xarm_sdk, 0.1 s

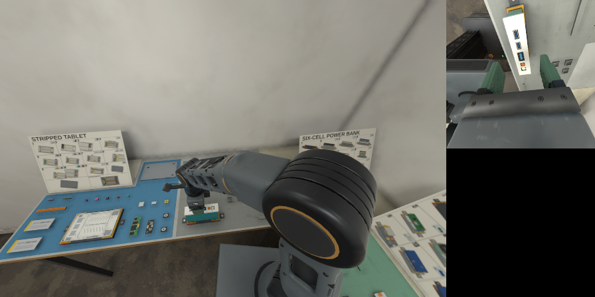R 289 289 982, 1 0 -100, 98 19 1, 66. Base. Camera 22 173 1530, 72 6 -69, 8 -100 0
arm.set_servo_cartesian([289.1, 288.9, 981.6, 179.4, -0.1, 101.2])
arm.set_gripper_position(593)
base.move(0.0, 0.0, 0.0)

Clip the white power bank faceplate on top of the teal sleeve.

arm.set_servo_cartesian([289.1, 289.0, 995.5, 179.5, 0.0, 101.2])
arm.set_gripper_position(629)
